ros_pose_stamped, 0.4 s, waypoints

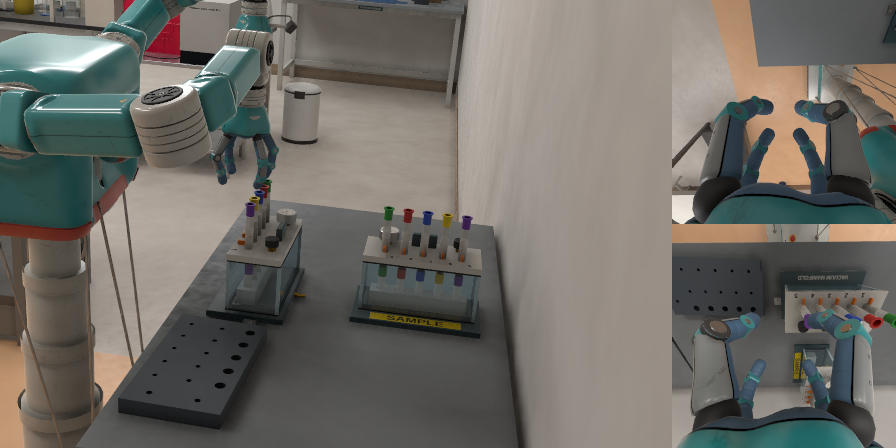R 388 -140 1099, 0 1 -100, 78 63 1, 70, tips 0 -42 123, 42 0 123, 0 41 123, -41 0 123. L 321 440 1169, -1 0 -100, 62 -78 0, 36, tips 0 25 123, 25 0 123, 0 -25 123, -25 0 123. Base. Camera 564 -1541 1555, -1 93 -36, 100 4 8
right_pose: {position: {x: 0.3883, y: -0.1402, z: 1.0988}, orientation: {x: -0.430, y: -0.903, z: -0.007, w: 0.001}}
right_gripper: {position: 0.0696}
right_thumb: {thumb_x: 0.0000, thumb_y: -0.0417, thumb_z: 0.1228}
right_index: {index_x: 0.0415, index_y: 0.0000, index_z: 0.1229}
right_middle: {middle_x: 0.0000, middle_y: 0.0413, middle_z: 0.1229}
right_ring: {ring_x: -0.0414, ring_y: 0.0000, ring_z: 0.1232}
left_pose: {position: {x: 0.3213, y: 0.4396, z: 1.1693}, orientation: {x: -0.944, y: -0.329, z: 0.004, w: 0.000}}
left_gripper: {position: 0.0363}
left_thumb: {thumb_x: 0.0000, thumb_y: 0.0247, thumb_z: 0.1229}
left_index: {index_x: 0.0245, index_y: 0.0000, index_z: 0.1234}
left_middle: {middle_x: 0.0000, middle_y: -0.0250, middle_z: 0.1229}
left_ring: {ring_x: -0.0246, ring_y: 0.0000, ring_z: 0.1229}
base: {forward: 0.0000, left: 0.0000, turn_left: 0.000}

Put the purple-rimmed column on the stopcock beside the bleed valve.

right_pose: {position: {x: 0.3764, y: -0.1956, z: 1.1166}, orientation: {x: -0.429, y: -0.903, z: -0.003, w: 0.004}}
right_gripper: {position: 0.0698}
right_thumb: {thumb_x: 0.0000, thumb_y: -0.0410, thumb_z: 0.1227}
right_index: {index_x: 0.0414, index_y: 0.0000, index_z: 0.1228}
right_middle: {middle_x: 0.0000, middle_y: 0.0412, middle_z: 0.1229}
right_ring: {ring_x: -0.0413, ring_y: 0.0000, ring_z: 0.1232}
left_pose: {position: {x: 0.3211, y: 0.4394, z: 1.1695}, orientation: {x: -0.944, y: -0.329, z: 0.004, w: 0.000}}
left_gripper: {position: 0.0360}
left_thumb: {thumb_x: 0.0000, thumb_y: 0.0246, thumb_z: 0.1228}
left_index: {index_x: 0.0244, index_y: 0.0000, index_z: 0.1235}
left_middle: {middle_x: 0.0000, middle_y: -0.0248, middle_z: 0.1228}
left_ring: {ring_x: -0.0245, ring_y: 0.0000, ring_z: 0.1229}
base: {forward: -0.0002, left: 0.0000, turn_left: 0.000}
